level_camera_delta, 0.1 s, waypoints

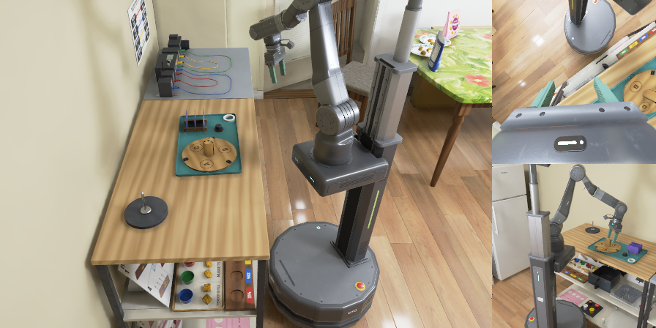R 145 825 1645, 20 97 -12, -51 -1 -86, 76. Base. Camera 1089, 0 63 78, 100 0 0

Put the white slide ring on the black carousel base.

R445552514497523496500 B500500500
